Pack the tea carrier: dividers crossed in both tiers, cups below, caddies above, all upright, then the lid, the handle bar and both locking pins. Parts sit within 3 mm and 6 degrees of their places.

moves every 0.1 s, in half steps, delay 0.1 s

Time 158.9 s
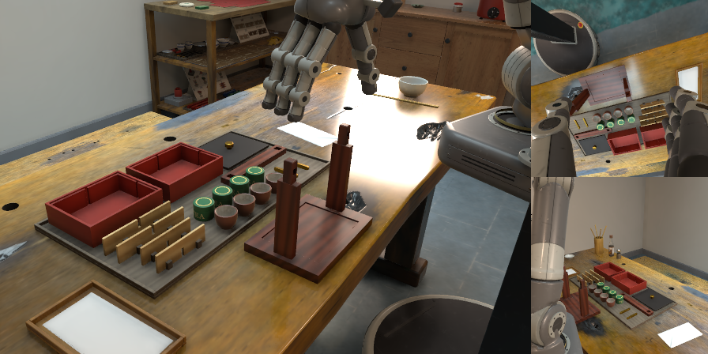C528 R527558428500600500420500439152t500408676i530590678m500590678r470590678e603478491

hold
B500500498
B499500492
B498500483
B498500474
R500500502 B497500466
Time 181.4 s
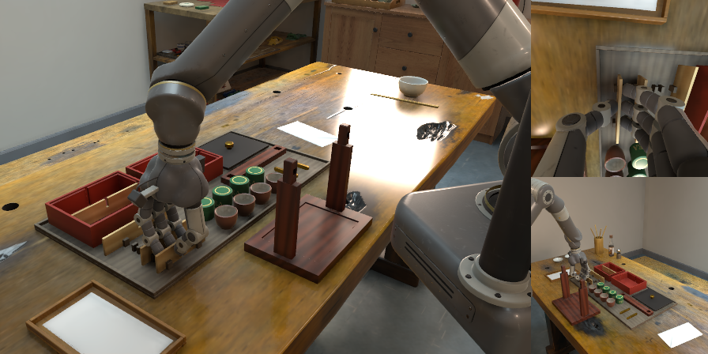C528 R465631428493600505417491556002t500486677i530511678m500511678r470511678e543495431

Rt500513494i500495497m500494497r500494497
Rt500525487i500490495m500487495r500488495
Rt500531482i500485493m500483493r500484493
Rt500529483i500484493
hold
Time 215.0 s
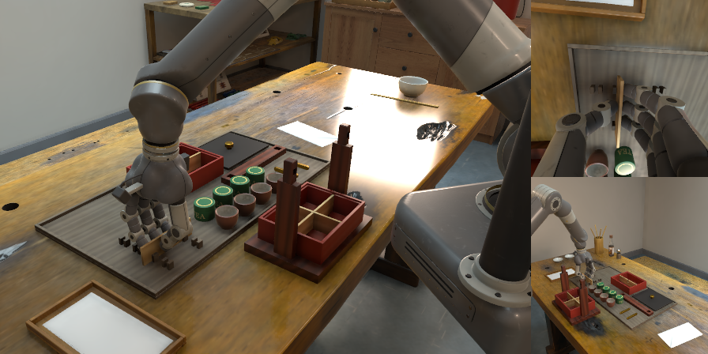C528 R457633434492600504417491555002t500486677i530511678m500512678r470511679e539502437

Rt500507497i500497498m500498499r500495498
Rt500520491i500492496m500493496r500489495
Rt500530484i500485493m500488493r500484493
Rt500531483i500483493m500485493r500483492
hold
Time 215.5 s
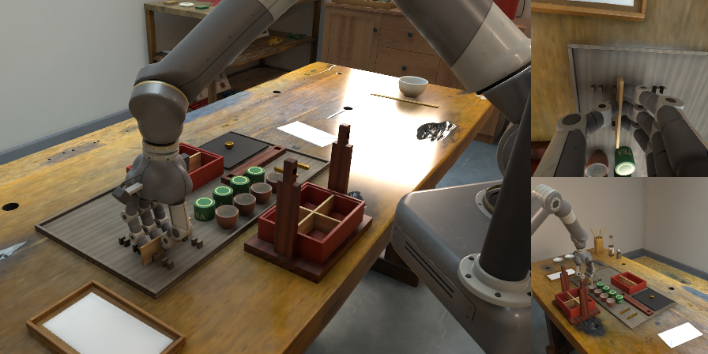C528 R457633433493600504417491555000t500488675i530510678m500510677r470510678e539502437

Rm500485493r500482492
hold
hold
R500482500
R500462502
R501440510500494500500
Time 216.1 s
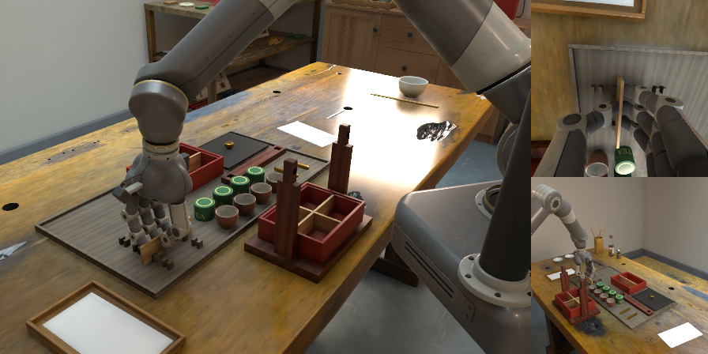C528 R457630433492600504417491555000t500488675i530510678m500510677r470510678e540500436

R500430522502486498500
R501442544502470498500
R499464566502456500500
R498484582502450500500
R500496586502446500500
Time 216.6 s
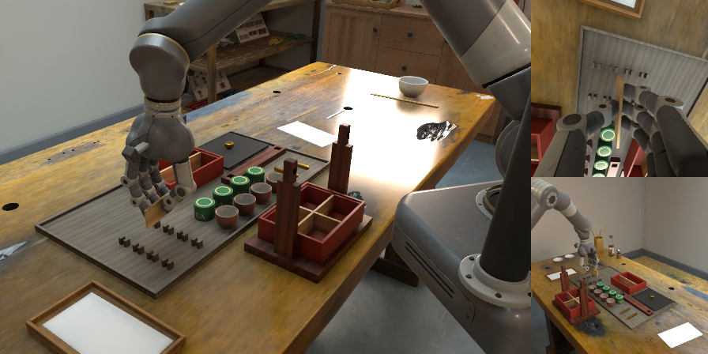C528 R457617443491600504407490536000t500488675i530510678m500510677r470510678e547496440

R500502584502444500500
R500502584504444502500
R498500586504446502500
R498498586502446502500
R498500586502444504500i500482492e518538557
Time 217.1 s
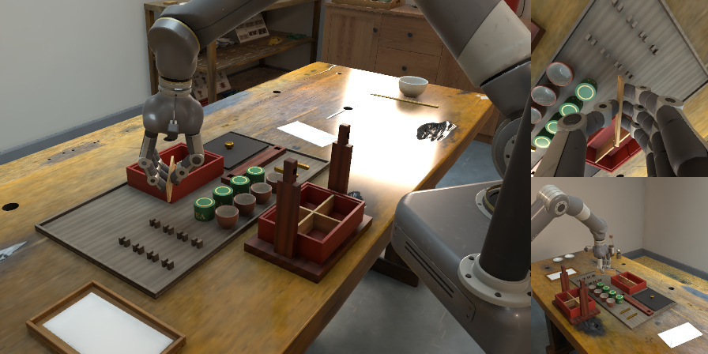C528 R456616467489599502402489484000t500489675i530511678m500511677r470510678e551502454

R500500586504444504500e516540555
R500500586502444502500
R498500584502444502500
R498502582502448504500
R499500574502452504500
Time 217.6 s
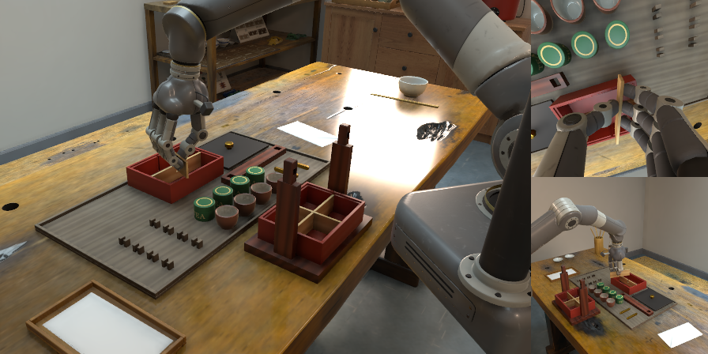C528 R456616491487599496425488435000t500489675i530511678m500510677r470510678e555514469

R500508552502464502500
R500514528502480502500
R499510510
hold
R500500500500500500500t500528484i500482491
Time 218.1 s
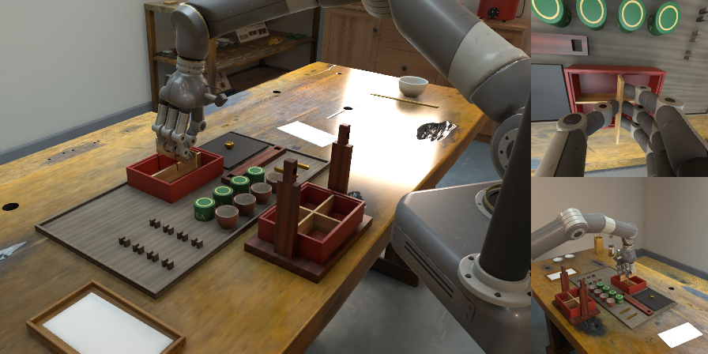C528 R456618503486599493446487417000t500489675i530511678m500510677r470510678e554522474

hold
hold
R500496498502500502500
R500494496506498504500
R502494496506498506500
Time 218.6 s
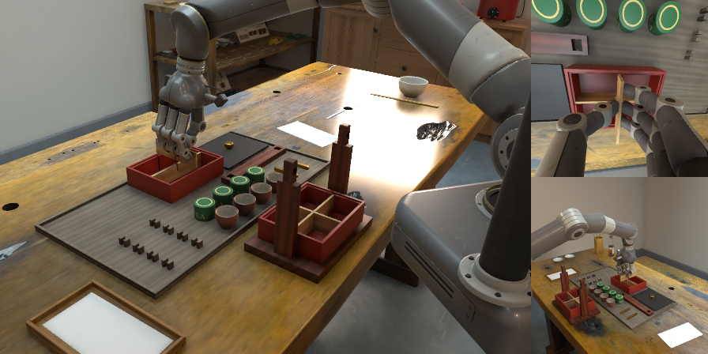C528 R456618503485599494446487417000t500489675i530510678m500510677r470510678e555521474

R502496498504500506500
hold
R500504500
R500508500
R502510500
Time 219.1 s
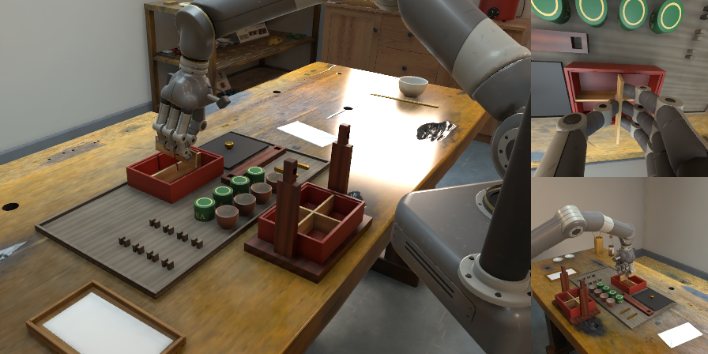C528 R456618503482598496447487416000t500489675i530510678m500510677r470510678e557520474

R502508498
R502508498
R500506500498498496500
R500506502496498494500
R498506502496500494500
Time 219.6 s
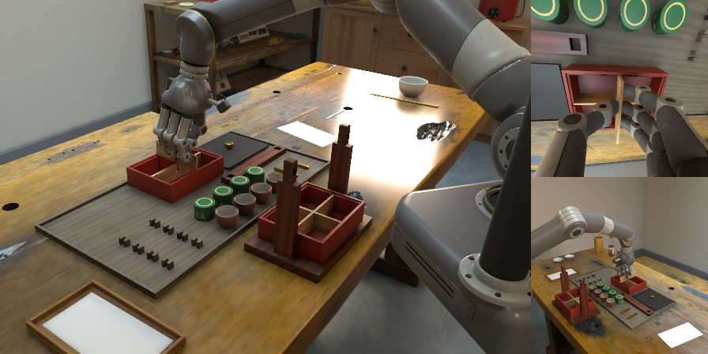C528 R456620503484599495447487416000t500489675i530510678m500510677r470510678e555522474

R498508500496500494500
R498506500496500496500
R498504502498500496500t500527485m500484492
R500502502
hold
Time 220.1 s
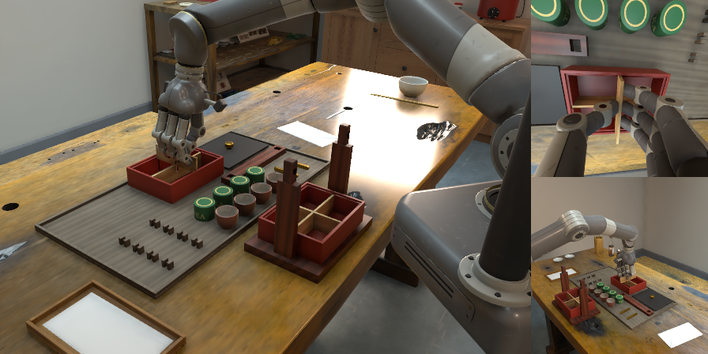C528 R456622503488599493447487416000t500489675i530510678m500510677r470510678e552525474

hold
hold
R500508500
R500516498
R500526498
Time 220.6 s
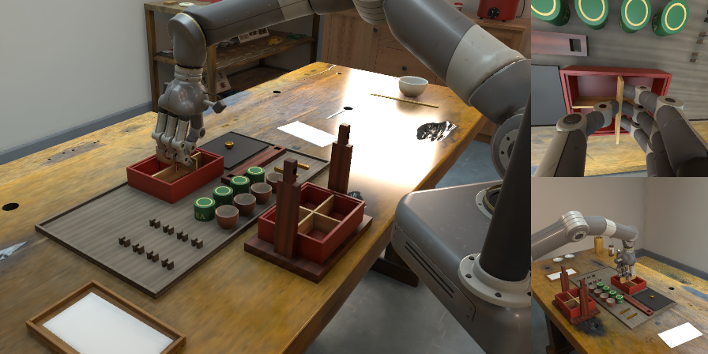C528 R456623503489599493447488416000t500489675i530510678m500510677r470510678e552525474

R500528500
R500524500
R502518500
R502512500
R500508502t500521490i500486494m500488495r500486494
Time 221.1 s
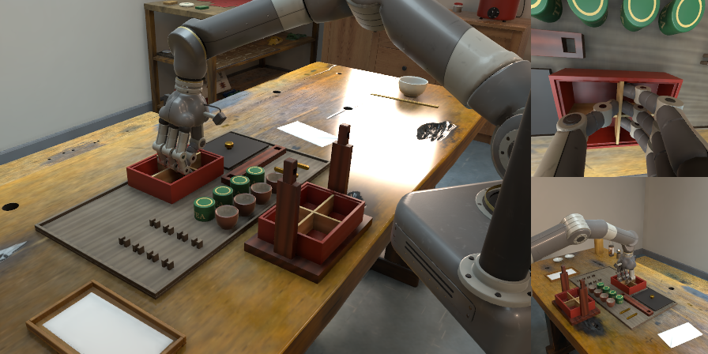C528 R456630503489599493447488416000t500489675i530510678m500510677r470510678e551528475

R500504500t500507497i500495498m500496498r500495498
R500502500t500499500i500501500m500501500r500501500
Rt500498500i500502500m500502500r500502500
Rt500497500i500503500m500503500r500503500
Rt500496500i500504500m500504500r500504500
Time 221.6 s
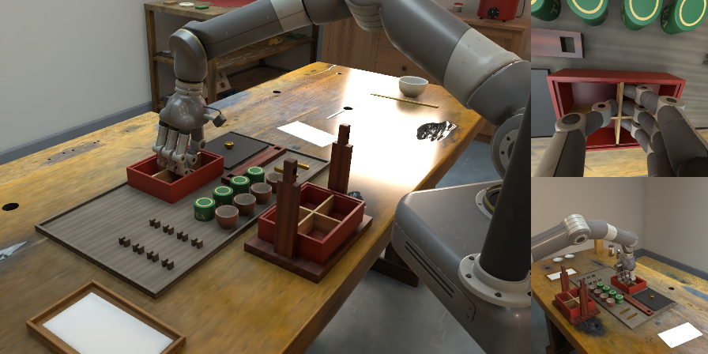C528 R456630503489599493447488416003t500486676i530513678m500513678r470512679e551529475

hold
Rm500501500r500503500
Rt500498500m500501500
hold
hold
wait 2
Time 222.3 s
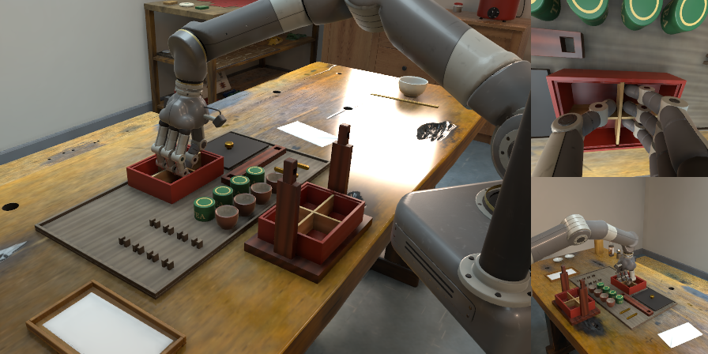C528 R456631503489599493447488416011t500482676i530516679m500516678r470516679e551529475

Rt500499500r500500499
R500492500
R500482500
R504466494500504500500
R511452485500510498500
R522452468500518498500
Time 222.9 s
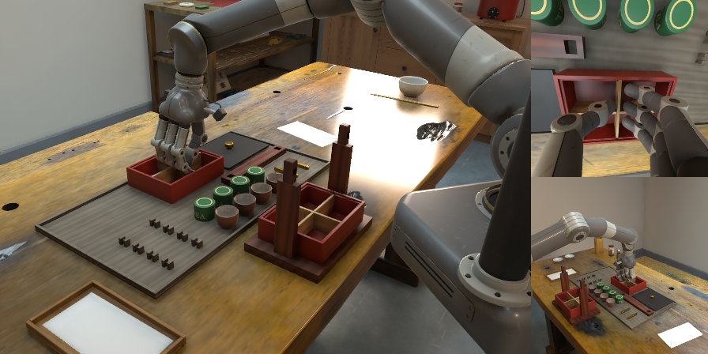C528 R456625502489599493445488418011t500481676i530516679m500516678r470516678e552526474

R534472448500530496500e533444484
R534490450500532496500e527454484
R525498464500522498500
R514500479498512498500
hold
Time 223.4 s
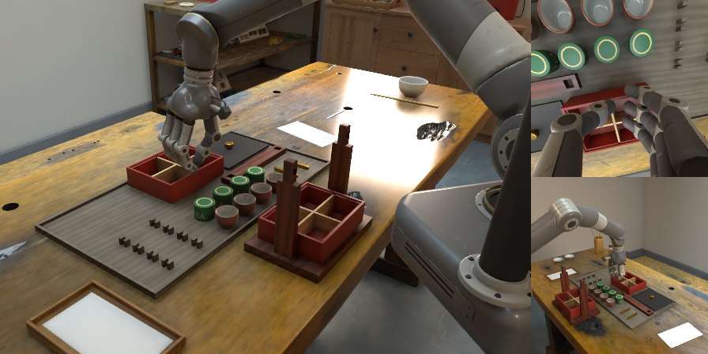C528 R464620491490599496427490432011t500481676i530516679m500516678r470516678e558513470

hold
R500500500500500500500
hold
hold
Rt500496502i500506501m500504502r500506502
Rt500479507i500529506m500522506r500522506
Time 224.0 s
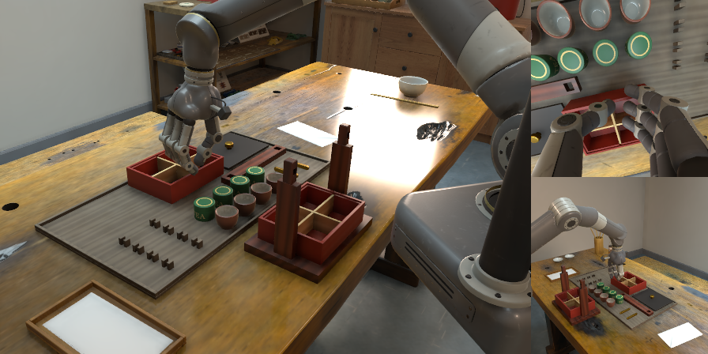C528 R464620491490599496426490433011t500481676i530516679m500516678r470516678e559512470

Rt500452507i500560503m500548506r500573500
Rt500440502i500584488m500563500r500584490
Rt500446495i500571481m500554494r500576479
Rt500465493i500552476r500546476
Rt500480494i500526483r500523484
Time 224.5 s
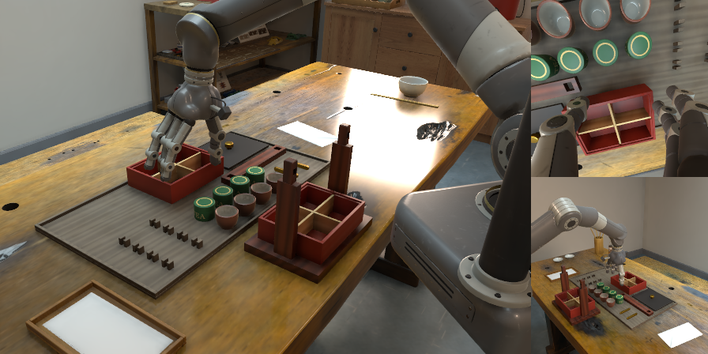C528 R464620491490599496426490433126t500427682i530596675m500577683r470600674e559512470

Rt500490496i500514489r500511491
Rr500506495
R500498500i500503497
R500494498i500503497
R502494496500502500500t500507500i500505496m500491500
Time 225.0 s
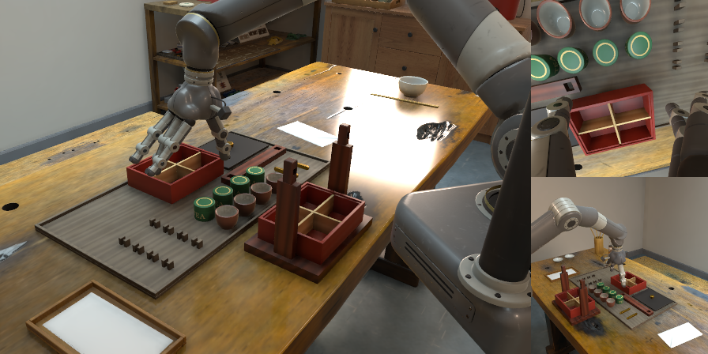C528 R464619491490599496426490433152t500408676i530619662m500590678r470624658e559512469

R507496492500504500500t500512500m500488500
R511498485500508498500t500512500m500488500
R514500479500514498500t500509499m500489499
R518502471500518498500t500507500m500489500
R525504466500522498500t500507500m500489500
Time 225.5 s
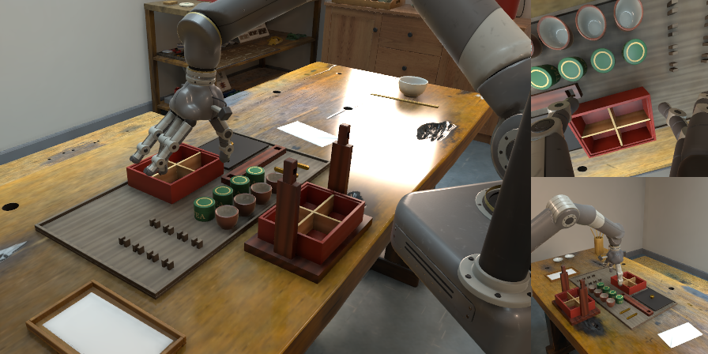C528 R466619487490599497422490438131t500421676i530623659m500575678r470624657e560509468

R527502460500524498500t500507500m500488500
R529504458500526496500t500507499m500488500
R529504458500526496500t500507499m500488500
R527504458498524498500t500508499m500488500
R527504456498526498500t500509500m500488499
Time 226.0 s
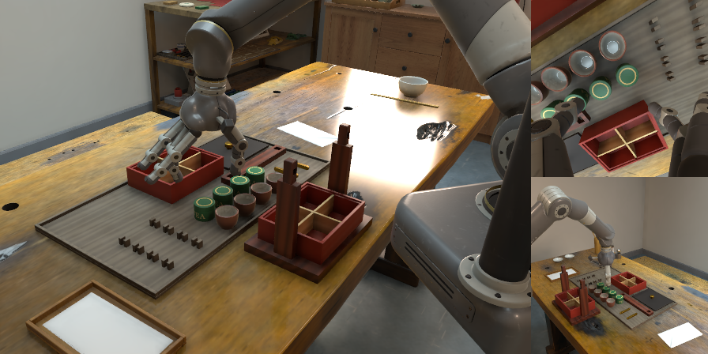C528 R473620477492600499409493458104t500430676i530623659m500558678r470624657e562501461

R529504458498526496500t500509500m500488494
R529504458498526496500t500510500m500488488
R529504460500524496500t500510500m500487484
R525504460498522496500t500510500m500494490
R521504465498520498500t500510499m500497493
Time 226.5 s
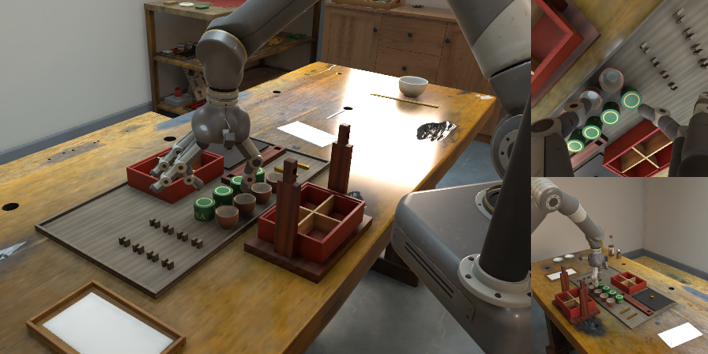C528 R482621464495600500401495484068t500444676i530623659m500535664r470624657e564493452

R518508475498516498500t500512491m500498497
R513514483498510498500t500512487m500498498
R507516490500506500500t500512484e498504506
R502512496500502500500t500510492m500496499
R502506498t500509501i500499501m500486495r500495504
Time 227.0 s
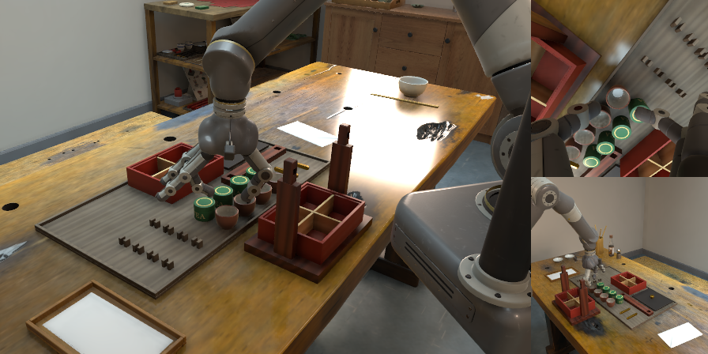C528 R485624459496600500400496496049t500460665i530623659m500533660r470624657e564492451

Rt500497503i500502498m500501500r500501499
Rt500499497m500504501r500501499
Rt500500496i500502498m500504502
Rt500500497i500503497m500503501
R500504500t500500498
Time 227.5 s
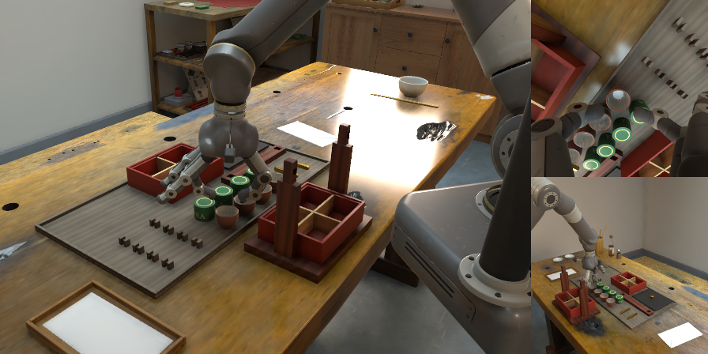C528 R486625458496600500400496496042t500465659i530622659m500531659r470624657e564492452

R500510500
R500518500
R500526500
R500526500
R502520500
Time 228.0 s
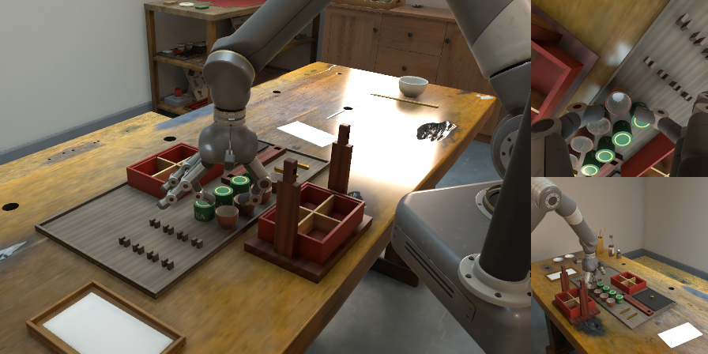C528 R485629458497600500400497496044t500465658i530622659m500532660r470624657e562494453

R502514500
R500508500
R500504500
R500502500
hold
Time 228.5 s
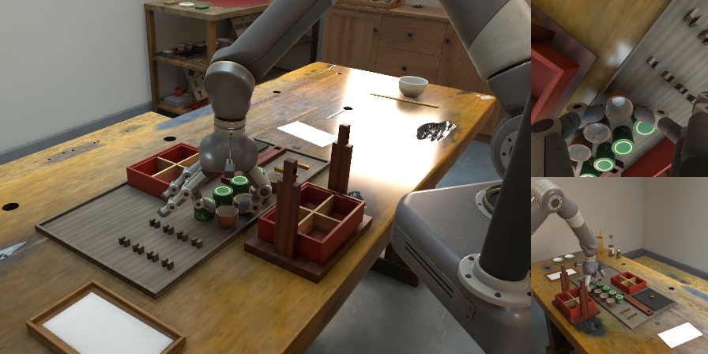C528 R486633458497600500400497496044t500465658i530622659m500532660r470624657e560496454

hold
Rt500507500i500502498m500495500
R500500500
hold
Rt500501500i500503497m500499500
Rt500501499i500502498m500495498r500499501
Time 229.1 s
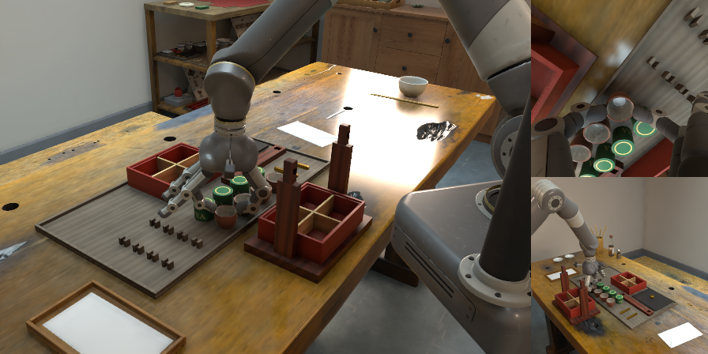C528 R486633458496600500400496496037t500470658i530621660m500530660r470624657e560496454

Rt500503498i500499501m500490496r500494505
Rt500506497i500495504m500487495r500493506
Ri500493506r500492506
Rt500508497i500492506r500492506
Ri500493505r500492506
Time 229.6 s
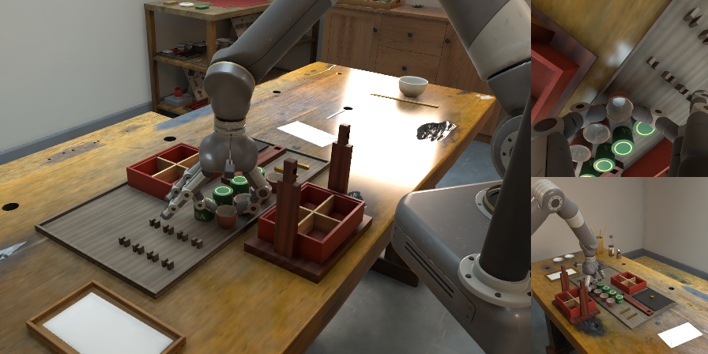C528 R486633458496600500400496496036t500469658i530616665m500529660r470617663e560496454

Ri500495503r500492505
Ri500498501r500492505
Rr500492505
R500492500r500492505
R500476500r500492505
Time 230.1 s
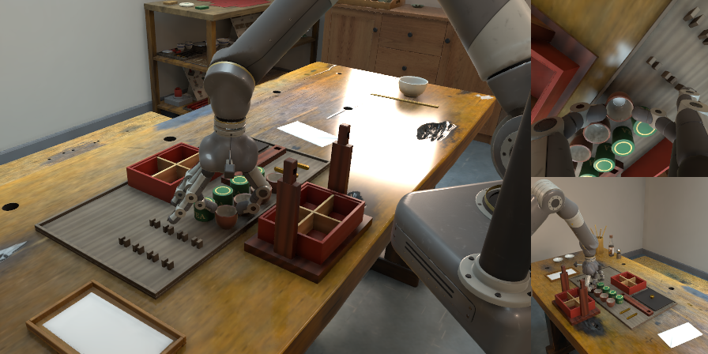C528 R486633458497600500400497496036t500469658i530603673m500529660r470605671e560496454

R502452500500502500500r500492504
R504426500500504500500
R514422503500514500500
R530436506502530500500t500508496r500498501
R544458507502544498500
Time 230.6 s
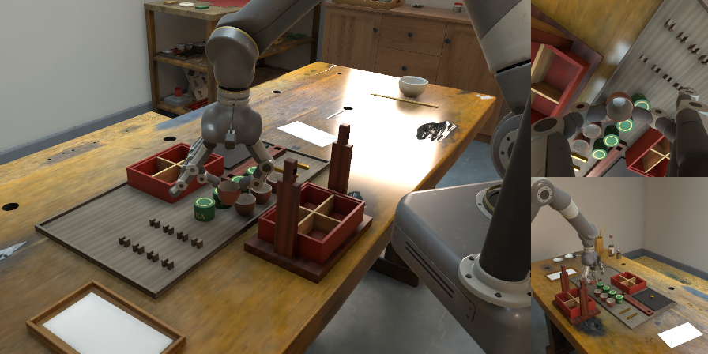C528 R488617459496600501400496504036t500469659i530603673m500529660r470596676e567489448

R550482508502554498500
R553496510502560498500
R555500510502560498500
R555500510502558498500
R555500510502558498500
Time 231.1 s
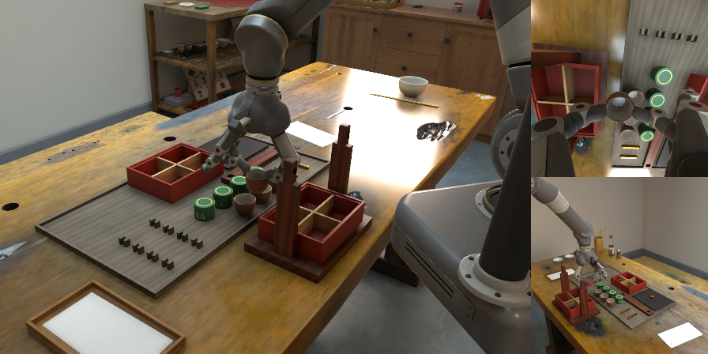C528 R502613461498600505417496555036t500469658i530603673m500529660r470595676e575480438

R555500510502560496500
R556500508502560496500
R555500510502558496500
R555498512500558496500
R553500510500556498500
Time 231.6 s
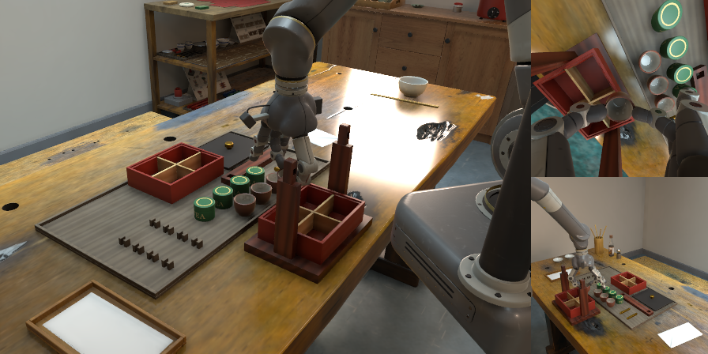C528 R518613464504600506461496592036t500469658i530603673m500529660r470595676e580476430

R547500510500552498500
R538504507500540496500
R524510506500524498500
R510512501500510498500
R504506500
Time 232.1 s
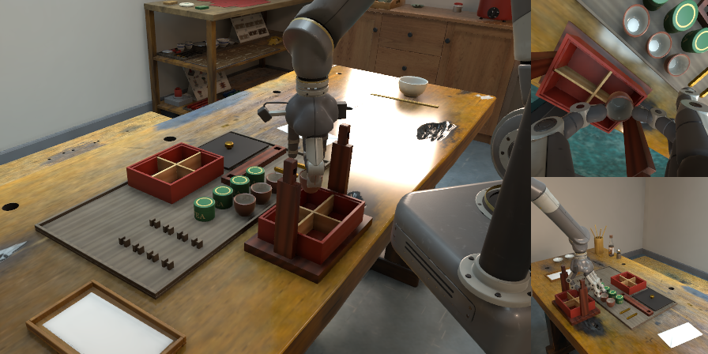C528 R528615466508600503498497600036t500469658i530603673m500529660r470595676e582475428

hold
R500500500500500500500
hold
R500502500
R500506500
R500518500
R500532500
